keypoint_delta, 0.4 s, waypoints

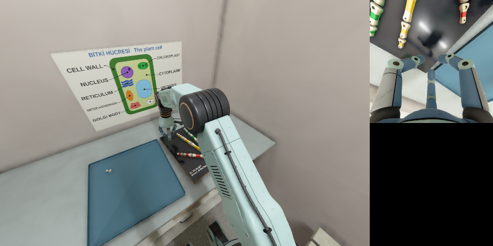R -97 560 557, 3 100 -3, -73 0 -69, 32, tips 0 -24 146, 21 12 146, -21 12 146. Base. Camera 646, 0 64 77, 100 0 0

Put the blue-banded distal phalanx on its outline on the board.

R382499424489500516508499490t500500500i500500500m500500500 B500500500
